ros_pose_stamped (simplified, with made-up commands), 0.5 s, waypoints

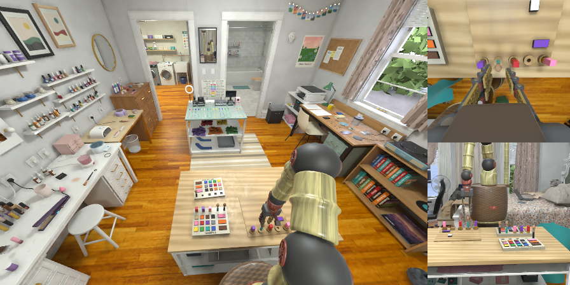R 369 -250 147, 0 0 -100, -16 -99 0, 35. Base. Camera 60 166 1092, 76 -20 -61, -25 -97 0
pose: {position: {x: 0.3694, y: -0.2502, z: 0.1468}, orientation: {x: -0.997, y: 0.082, z: 0.002, w: 0.002}}
gripper: {position: 0.0352}
base: {forward: 0.0000, left: 0.0000, turn_left: 0.000}

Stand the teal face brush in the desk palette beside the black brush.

pose: {position: {x: 0.3699, y: -0.2463, z: 0.1069}, orientation: {x: -0.997, y: 0.082, z: 0.002, w: 0.002}}
base: {forward: -0.0001, left: 0.0000, turn_left: 0.000}
